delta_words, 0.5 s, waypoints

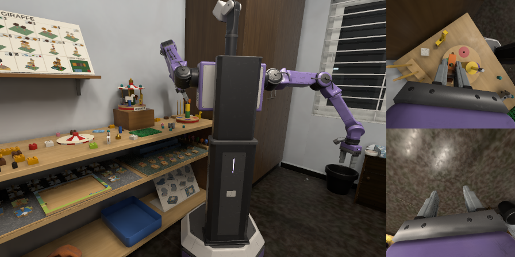R 925 468 1101, 0 100 0, -13 0 99, 60. L -47 170 1636, 47 88 2, 5 0 -100, 20. Base. Camera 1120, 1 24 97, 100 -3 0

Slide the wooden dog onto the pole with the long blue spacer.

R right 0 L left 1 down 42 near 1 tipaway 0 close 20 B500500500
